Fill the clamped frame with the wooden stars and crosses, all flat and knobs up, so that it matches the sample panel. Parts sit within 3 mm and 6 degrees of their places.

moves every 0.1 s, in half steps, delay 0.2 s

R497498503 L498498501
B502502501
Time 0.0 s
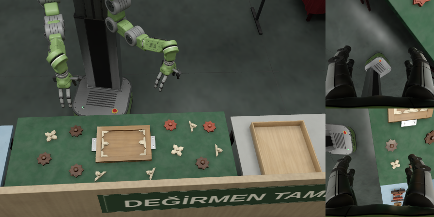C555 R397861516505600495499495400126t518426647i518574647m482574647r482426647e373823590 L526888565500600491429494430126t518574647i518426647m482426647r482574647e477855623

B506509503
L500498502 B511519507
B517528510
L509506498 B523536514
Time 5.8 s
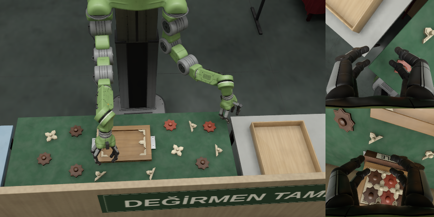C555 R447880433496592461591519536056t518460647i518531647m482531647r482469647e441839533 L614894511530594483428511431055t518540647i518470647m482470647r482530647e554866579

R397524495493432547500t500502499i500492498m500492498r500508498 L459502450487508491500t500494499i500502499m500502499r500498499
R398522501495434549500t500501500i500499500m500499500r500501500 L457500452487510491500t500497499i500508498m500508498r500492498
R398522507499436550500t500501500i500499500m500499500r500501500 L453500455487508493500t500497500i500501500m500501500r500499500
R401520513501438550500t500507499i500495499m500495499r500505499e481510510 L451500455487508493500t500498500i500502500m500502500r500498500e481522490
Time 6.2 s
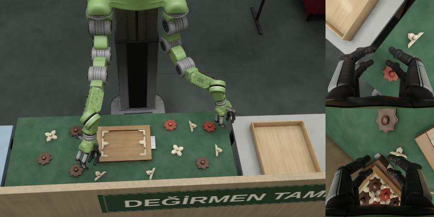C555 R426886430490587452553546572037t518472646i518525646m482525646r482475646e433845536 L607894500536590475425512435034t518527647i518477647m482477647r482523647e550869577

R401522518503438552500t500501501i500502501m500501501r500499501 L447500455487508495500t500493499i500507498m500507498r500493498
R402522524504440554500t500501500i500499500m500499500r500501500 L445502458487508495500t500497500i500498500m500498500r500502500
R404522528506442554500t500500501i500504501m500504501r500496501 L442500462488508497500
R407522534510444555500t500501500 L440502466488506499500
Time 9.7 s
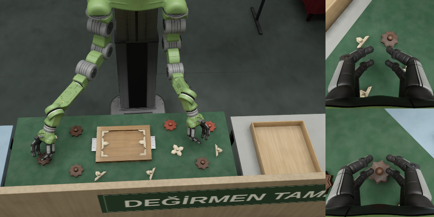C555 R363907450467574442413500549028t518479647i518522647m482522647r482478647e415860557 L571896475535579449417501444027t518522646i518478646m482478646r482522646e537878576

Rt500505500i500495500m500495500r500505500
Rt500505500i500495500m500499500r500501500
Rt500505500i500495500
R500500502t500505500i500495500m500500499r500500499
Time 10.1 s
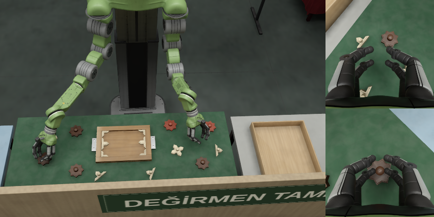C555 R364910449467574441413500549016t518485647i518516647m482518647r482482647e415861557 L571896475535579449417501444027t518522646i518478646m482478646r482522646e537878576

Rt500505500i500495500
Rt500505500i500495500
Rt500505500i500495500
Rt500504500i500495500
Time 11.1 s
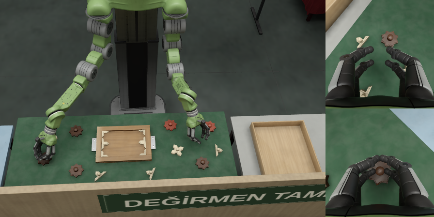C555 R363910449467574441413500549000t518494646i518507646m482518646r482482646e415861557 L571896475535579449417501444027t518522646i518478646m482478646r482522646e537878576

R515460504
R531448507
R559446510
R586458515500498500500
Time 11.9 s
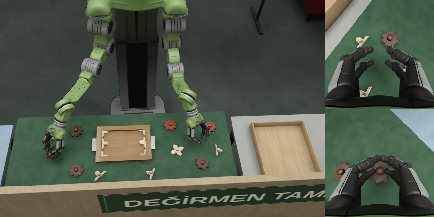C555 R380897452467574441413500549000t518494646i518507646m482518646r482482646e422860563 L571896475535579449417501444027t518522646i518478646m482478646r482522646e537878576

R606496517
R608498517502498500500
R606500517
R606502517500498500500
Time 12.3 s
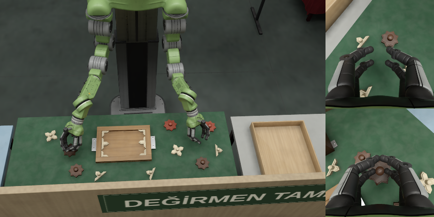C555 R402895456468573440412500548000t518494646i518507646m482518646r482482646e430861570 L571896475535579449417501444027t518522646i518478646m482478646r482522646e537878576

R606508517
R604508517
R602510517500498500500
R598514516
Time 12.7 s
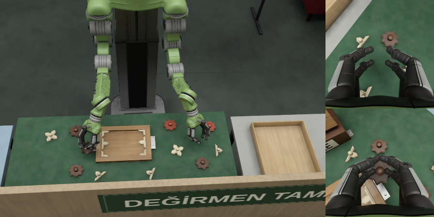C555 R424896460468573440412500547000t518494646i518507646m482518646r482482646e436863573 L571896475535579449417501444027t518522646i518478646m482478646r482522646e537878576

R580514514
R559510510
R531506507
hold
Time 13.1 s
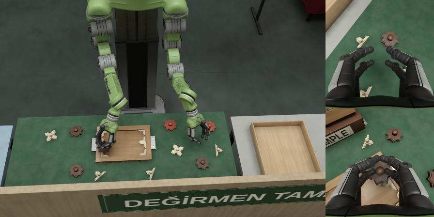C555 R443898463468573440411499546000t518494646i518507646m482518646r482482646e441864574 L571896475535579449417501444027t518522646i518478646m482478646r482522646e537878576

hold
R498498502
hold
hold
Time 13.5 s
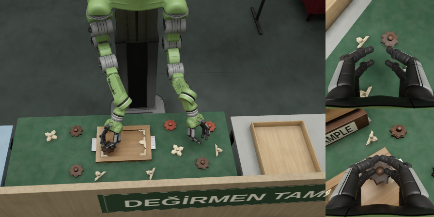C555 R447899464468573440411499546000t518494646i518507646m482518646r482482646e442864574 L571896475535579449417501444027t518522646i518478646m482478646r482522646e537878576

hold
R498500502
hold
hold
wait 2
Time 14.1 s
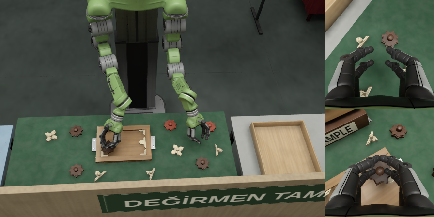C555 R447900464468573440411500546000t518494646i518507646m482518646r482482646e442864574 L571896475535579449417501444027t518522646i518478646m482478646r482522646e537878576

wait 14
R500514500500498500500
R502528500500496500500e500524498 Le500498498
R502528500e500526498 Le500496498
R500520500
R498514500
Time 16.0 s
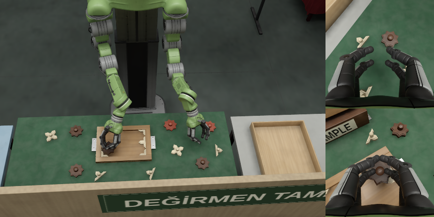C555 R448903463469574440411499545000t518494646i518507646m482518646r482482646e442866574 L571896475535579449417501444027t518522646i518478646m482478646r482522646e537878576

R496514502500502500500
R498510502
R500508502
hold
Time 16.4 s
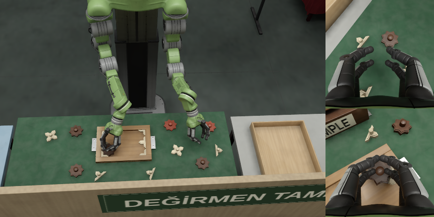C555 R447907463469574440411499545000t518494646i518507646m482518646r482482646e442868574 L571896475535579449417501444027t518522646i518478646m482478646r482522646e537877577

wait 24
Rt500501499i500498499m500497499
Rt500493501i500505501m500501500r500499500
Rt500485501i500514501m500505500r500495500
Rt500483501i500517501m500507501r500493501
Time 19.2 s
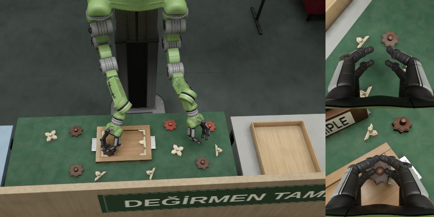C555 R447908463469574440411499545000t518494646i518507646m482518646r482482646e442869574 L571896475535579449417501444027t518522646i518478646m482478646r482522646e537877577

Rt500488500
Rr500495500
Ri500503500m500501500r500496500
hold
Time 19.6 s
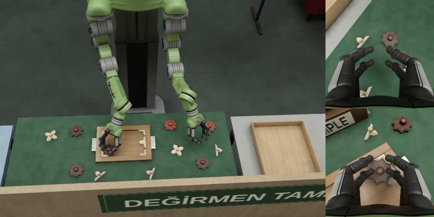C555 R447908463469574440411499545030t518477647i518522647m482524647r482477646e442869574 L571896475535579449417500444027t518522646i518478646m482478646r482522646e537877577

R498492502r500499500
R498480502
R491466507500504498500r500501500
R476460517500512498500
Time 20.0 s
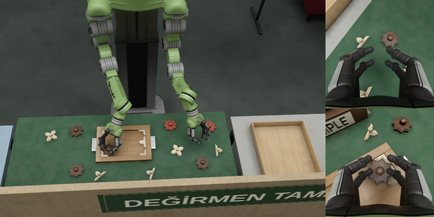C555 R447907463469574440411499545034t518475647i518525647m482525647r482474646e442869574 L571896475535579449417501444027t518522646i518478646m482478646r482522646e537877577

R457462529502522498500
R442474538504532500500
R432484543504536500500
R428494546504538498500 L498498502
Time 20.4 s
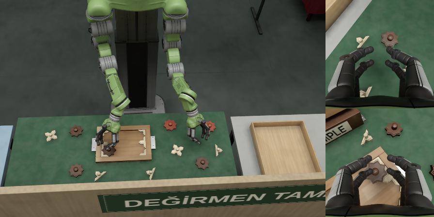C555 R443900466465574443415500552034t518475647i518525647m482525647r482475646e441866575 L571896475535579449417500444027t518522646i518478646m482478646r482522646e537877577

R425498548504538498500
R423502550504538498500
R421506553504538498500
R419510553504538498500
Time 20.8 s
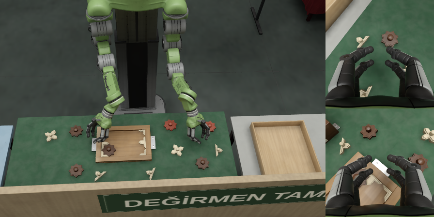C555 R428898475454576455431500572034t518475647i518525647m482525647r482475646e439865577 L571896475535579449417500444027t518522646i518478646m482478646r482522646e537877577

R417514555502538498500
R415518555502534498500
R423522550502528498500
R440522541502518498500
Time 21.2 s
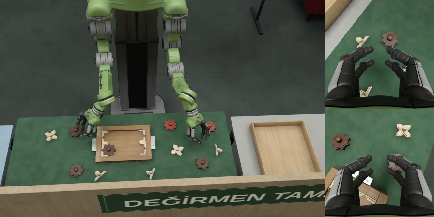C555 R411900486446578470452500588034t518475647i518525647m482525647r482475646e436865580 L571896475535579449417500444027t518522646i518478646m482478646r482522646e537877577

R461518528502510500500
R481508514
hold
hold
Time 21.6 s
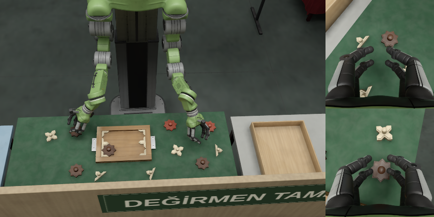C555 R398905494443580478464500593034t518475647i518525647m482525647r482475646e433867584 L571896475535579449417501444027t518522646i518478646m482478646r482522646e537877577

R502512502t500502500i500497500m500497500r500502500
R502524502t500505500i500495500m500495500r500504500e500524498 Le500498498
R502524502i500495500m500495500r500504500
R500516502t500505500i500495500m500495500r500504500
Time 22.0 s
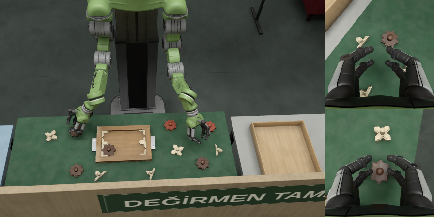C555 R397906494443579479465500594033t518475647i518525647m482524647r482475646e433867584 L571896475535579449417501444027t518522646i518478646m482478646r482522646e537877577

R500506502t500505500i500495500m500495500r500504500
Rt500505500i500495500m500495500r500504500
Rt500505500i500495500m500494500r500504500
Rt500505500i500495500m500499500r500499500
